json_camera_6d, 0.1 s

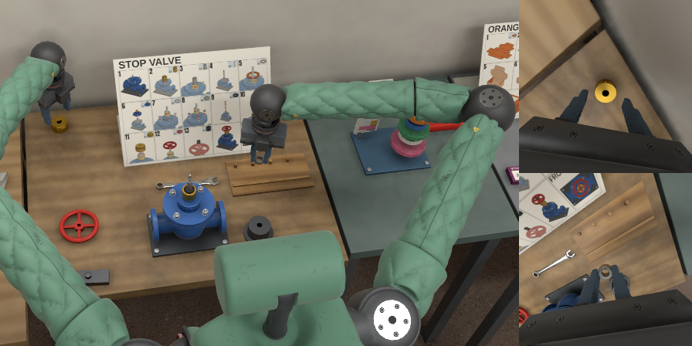R 1 -41 1942, -10 61 79, 99 13 2, 23. L -561 -167 2084, -10 60 79, 59 -60 54, 62. Base. Camera 2437, 10 -61 -79
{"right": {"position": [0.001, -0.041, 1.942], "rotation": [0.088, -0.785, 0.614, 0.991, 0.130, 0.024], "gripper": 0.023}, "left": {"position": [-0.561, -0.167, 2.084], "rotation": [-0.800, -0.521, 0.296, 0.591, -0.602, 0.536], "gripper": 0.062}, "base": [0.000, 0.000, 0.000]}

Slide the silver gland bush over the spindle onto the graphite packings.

{"right": {"position": [-0.037, -0.043, 1.885], "rotation": [0.087, -0.782, 0.617, 0.991, 0.130, 0.025], "gripper": 0.000}, "left": {"position": [-0.562, -0.167, 2.084], "rotation": [-0.800, -0.522, 0.296, 0.591, -0.602, 0.536], "gripper": 0.062}, "base": [0.000, 0.000, 0.000]}
